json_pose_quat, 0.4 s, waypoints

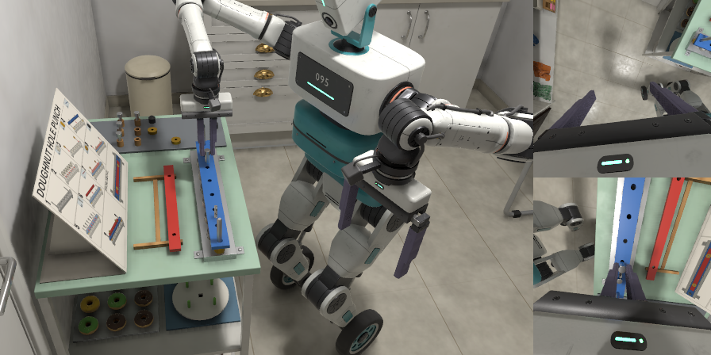R 391 -160 115, 0 0 -100, 89 -45 0, 17. L 430 449 300, 0 0 -100, 0 -100 0, 128. Base. Camera 998 816 972, -50 -59 -64, -79 61 6
{"right": {"position": [0.391, -0.160, 0.115], "rotation": [0.000, 0.852, 0.524, -0.001], "gripper": 0.017}, "left": {"position": [0.430, 0.449, 0.300], "rotation": [0.001, 1.000, 0.000, 0.000], "gripper": 0.128}, "base": [0.000, 0.000, 0.000]}

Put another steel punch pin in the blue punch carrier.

{"right": {"position": [0.391, -0.160, 0.111], "rotation": [0.000, 0.852, 0.523, -0.001], "gripper": 0.013}}
